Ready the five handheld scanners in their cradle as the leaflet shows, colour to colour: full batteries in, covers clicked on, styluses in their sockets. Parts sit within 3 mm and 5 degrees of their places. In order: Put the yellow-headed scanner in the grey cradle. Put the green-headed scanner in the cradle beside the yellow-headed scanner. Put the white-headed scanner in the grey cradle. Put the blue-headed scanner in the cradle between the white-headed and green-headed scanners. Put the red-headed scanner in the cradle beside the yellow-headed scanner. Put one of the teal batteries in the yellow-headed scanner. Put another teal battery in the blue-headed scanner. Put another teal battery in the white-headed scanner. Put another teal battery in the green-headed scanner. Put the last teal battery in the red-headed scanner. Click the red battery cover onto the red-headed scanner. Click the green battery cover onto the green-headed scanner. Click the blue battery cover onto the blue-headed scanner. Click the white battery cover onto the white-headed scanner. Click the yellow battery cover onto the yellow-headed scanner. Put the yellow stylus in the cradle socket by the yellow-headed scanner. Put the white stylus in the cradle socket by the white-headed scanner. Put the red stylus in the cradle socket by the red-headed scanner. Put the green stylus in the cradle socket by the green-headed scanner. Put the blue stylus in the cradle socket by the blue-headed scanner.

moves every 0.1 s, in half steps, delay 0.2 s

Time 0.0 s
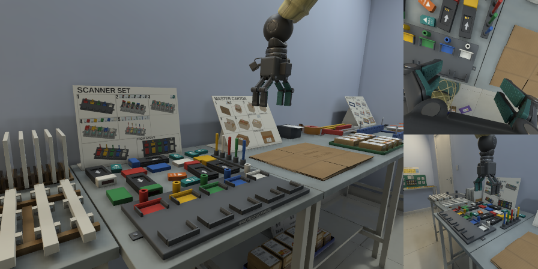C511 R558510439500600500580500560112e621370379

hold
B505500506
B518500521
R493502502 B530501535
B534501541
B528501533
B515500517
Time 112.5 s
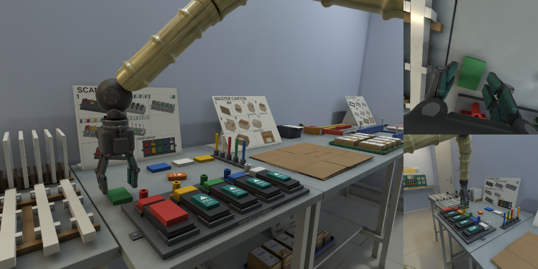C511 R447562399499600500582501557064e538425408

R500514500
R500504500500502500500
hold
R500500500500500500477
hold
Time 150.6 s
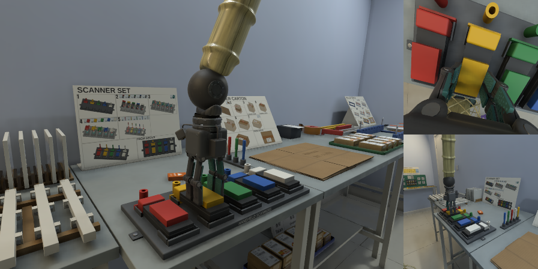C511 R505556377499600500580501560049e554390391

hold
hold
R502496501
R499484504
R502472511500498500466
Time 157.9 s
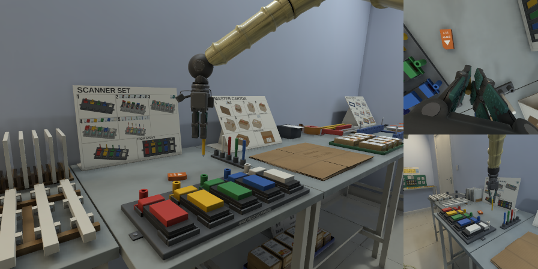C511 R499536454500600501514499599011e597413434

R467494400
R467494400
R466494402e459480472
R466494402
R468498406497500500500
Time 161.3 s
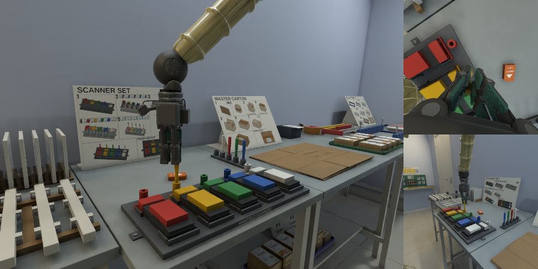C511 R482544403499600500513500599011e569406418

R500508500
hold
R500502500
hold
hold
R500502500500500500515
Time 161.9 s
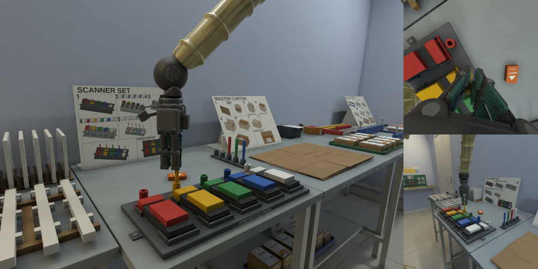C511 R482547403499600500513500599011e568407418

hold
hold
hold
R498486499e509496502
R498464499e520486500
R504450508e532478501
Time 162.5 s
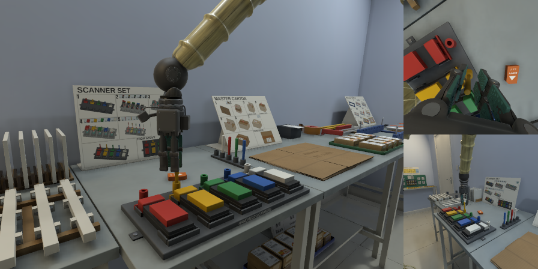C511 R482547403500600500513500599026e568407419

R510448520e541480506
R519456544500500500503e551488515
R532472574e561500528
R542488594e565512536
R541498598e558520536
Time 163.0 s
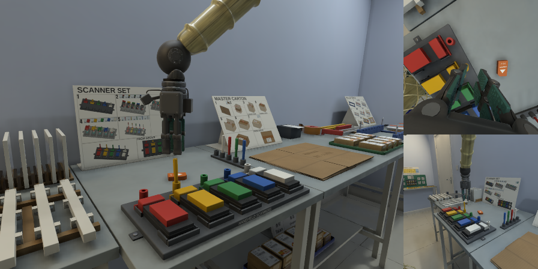C511 R484536408499600500513500599028e577403420

R541500598e556522535
R541500598e556522532
R543500600e554522528
R543500600e551524525
R543498600e548522523
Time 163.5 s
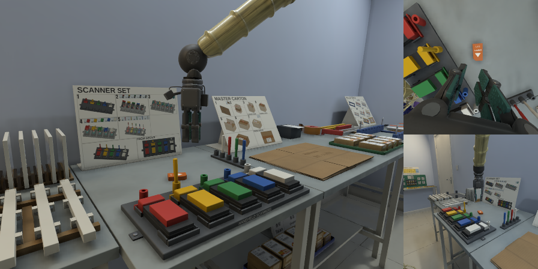C511 R497534438499600500513500599029e598409431

R543500597e543524522
R543500597e539526522
R541500598e537528520
R541498598e534528518
R541500598e530528517
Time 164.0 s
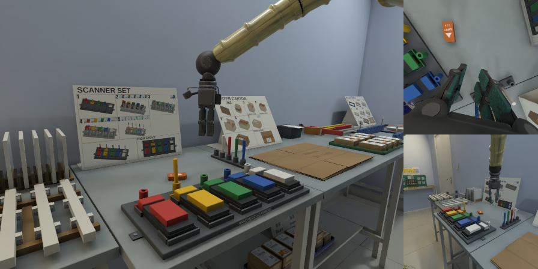C511 R509534466499600500513500599029e610417438

R541502596e524528515
R539504589e516528515
R529510569e510526513
R517518540e503520510
R507516518e498512506
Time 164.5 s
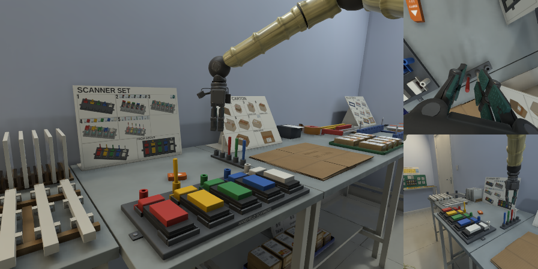C511 R520535492499600500514500599029e617425442

R502508504e497502500
Re498498499
hold
hold
hold
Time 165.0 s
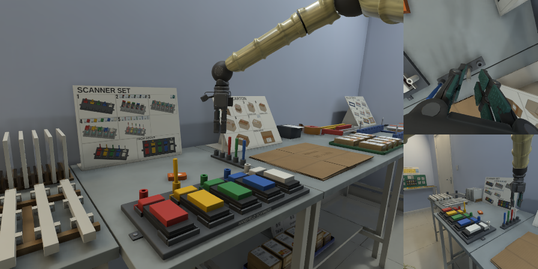C511 R522537496499600500514500599029e617427443

hold
hold
R497498498
hold
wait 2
R498510499500502500500
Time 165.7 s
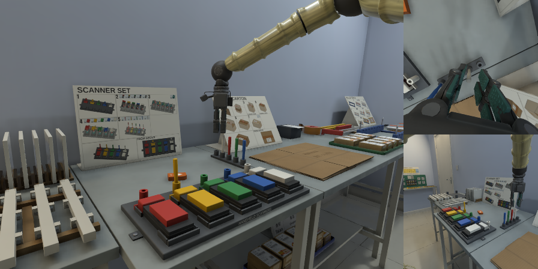C511 R522537496499600500514500599029e616426443

R497522498
R497534498
R498538499
R500534500e494520508
R500522500e498514506
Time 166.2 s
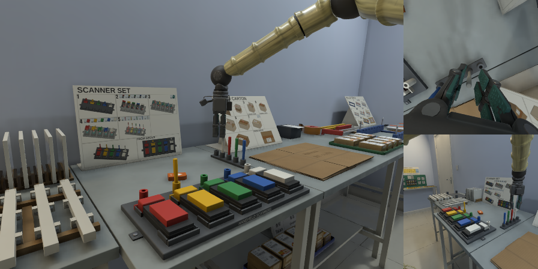C511 R521543496499600500514500599029e614428443

R500510497e499506502
R500502497e500502500
hold
R500498500501500498471
hold
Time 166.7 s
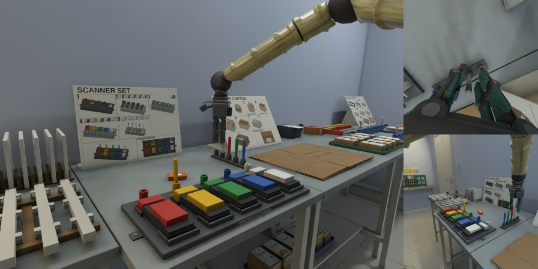C511 R521547496499600500514500599029e613431445

R498498499500500500500
hold
R501496498
R501480498
R498464496
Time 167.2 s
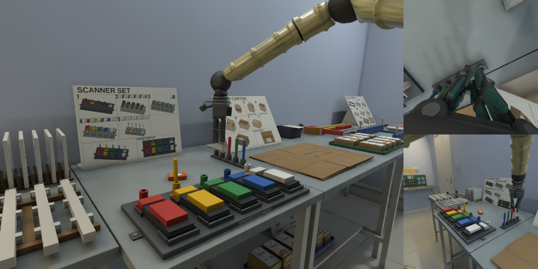C511 R522547496500600501514499599011e613431444

R492458487
R488466473
R483480450e502478491
R481488428e503476490
R501490416e515468486
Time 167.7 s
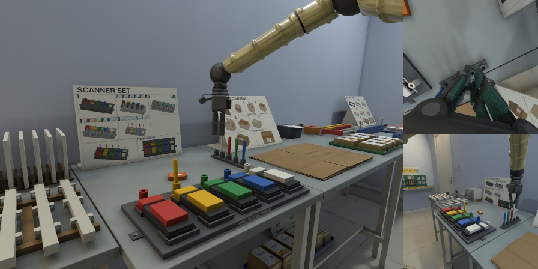C511 R519539490500600501515499599011e614425442

R524490408e535462484
R543488410e549462481
R553488415e554464481
R552486417e557468480
R554488418
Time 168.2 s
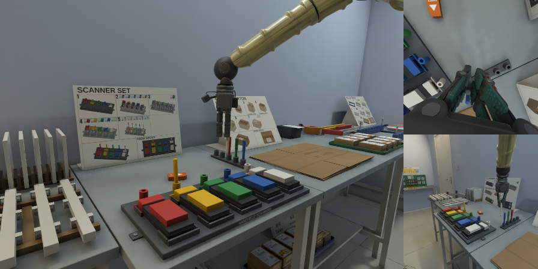C511 R525537468499600502514499599011e621417438

R551492425
R545496436e542482487
R531506458e528496496
R516514479e509502502
R505512494e499502502
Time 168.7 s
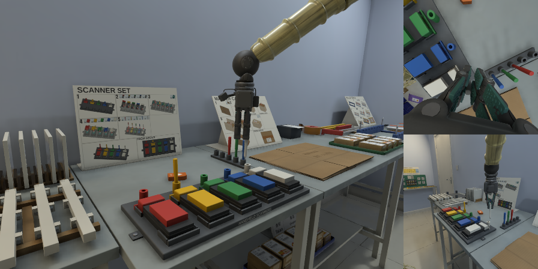C511 R538535448499600501514499599011e634408433

Re500502500
hold
hold
hold
hold
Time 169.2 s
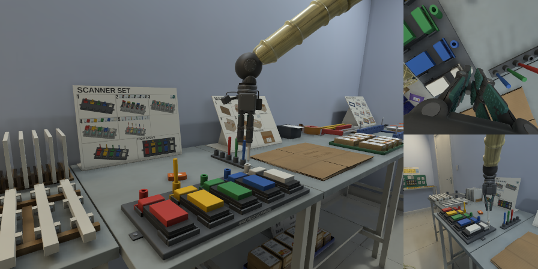C511 R539537446500600501514499599011e636409433

R498500499
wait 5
R500500500
hold
hold
hold
R500504500499498502500
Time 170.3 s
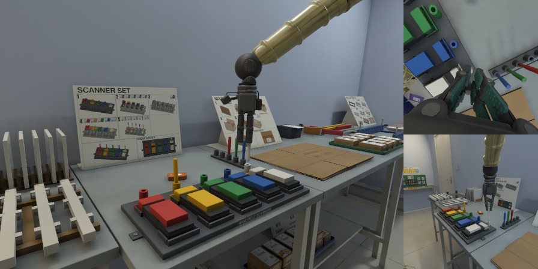C511 R539537447500600501514499599011e635409433

R500510500
R500512500
R498510499
R498512499
R498516499
R500520500
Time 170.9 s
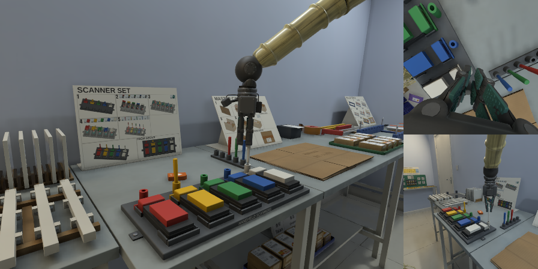C511 R539540447499600500513500599011e635410434

R501522498
R501522498
R498518499
R498512499
R500508500
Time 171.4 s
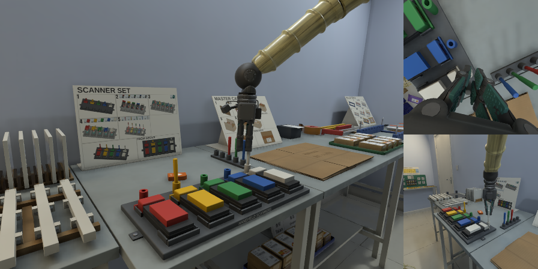C511 R539545447499600500514500599011e632412435

hold
hold
R500502500500500500515
hold
hold
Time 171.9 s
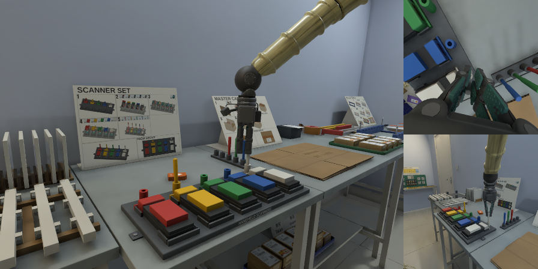C511 R539547447499600500514500599011e631413435

hold
R500488497
R500472497e512490494
R498456503e520488493
R496450509e522488491
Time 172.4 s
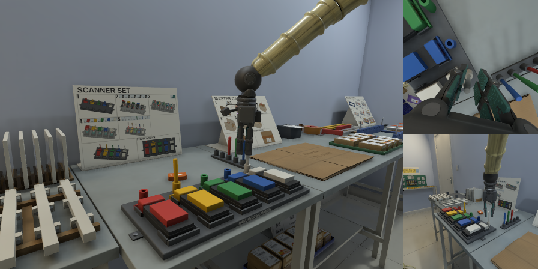C511 R539546447499600500514500599026e632412435

R490456530500500500503e514494495
R483468560e500506503
R477482580e487518510
R474494588501500498500e478524516
R475498591e471526518
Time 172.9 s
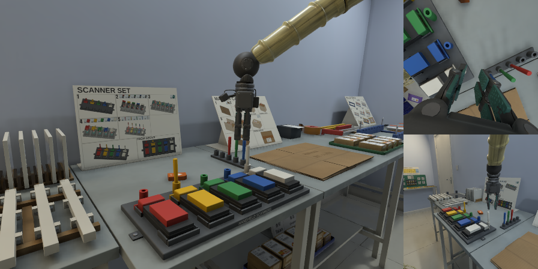C511 R536534456499600500513500599029e634412435

R475498591e468528519
R477502585e467528518
R478506576e468528516
R484512558e473524512
R490518533e481518508
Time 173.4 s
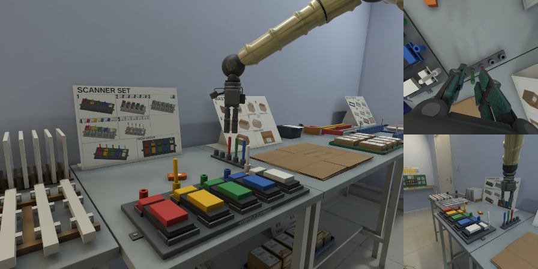C511 R530534479500600500513500599029e628418439

R493514512e489510504
R498506503
hold
hold
hold
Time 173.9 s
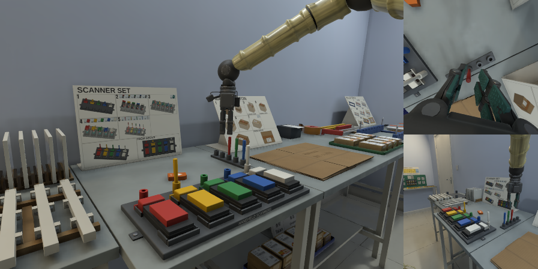C511 R528537488499600500513500599029e623423441

hold
R498510496500502500500
R498524496
R500536497
R500540500
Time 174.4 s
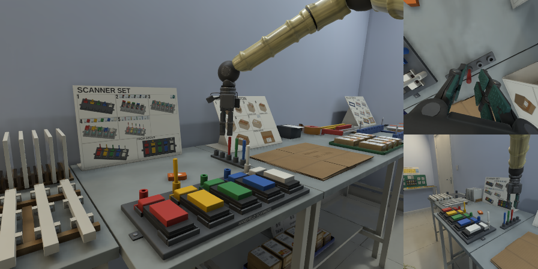C511 R528540488499600500514500599029e622424442

R501534498
R501524498
R498510499e499510504
hold
hold
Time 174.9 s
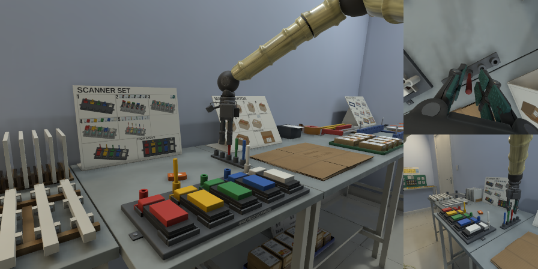C511 R528548488499600500514500599029e620427443

R501500498500500500471
hold
hold
hold
R498494499
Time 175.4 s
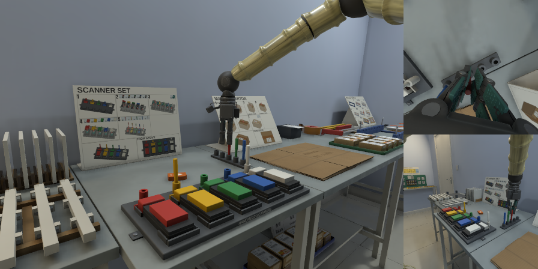C511 R528548488499600500514500599011e620427443

R498478499
R498462496
R492460487
R484468475
R469478452e484480491
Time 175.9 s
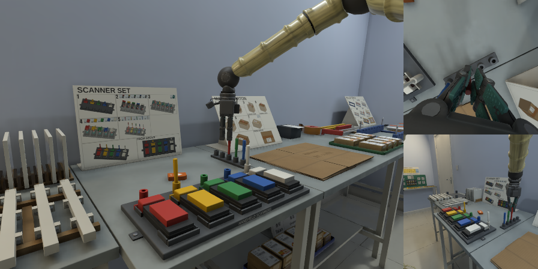C511 R527542486499600500514500599011e621424442

R453486430e471478488
R445490417e456474485
R441492411e455474484
R441494411e452478484
R445494414e449478482
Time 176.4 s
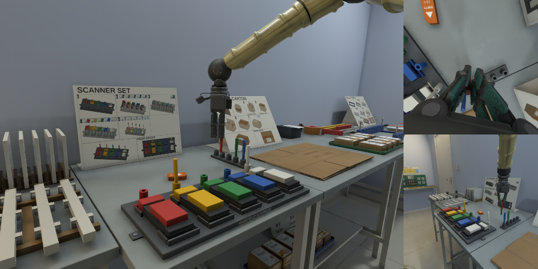C511 R515538468500600501514499599011e612417438

R443494413e447478481
R443494410e446480479
R444494411e444480475
R443494413e442482474
R442492414e440484473
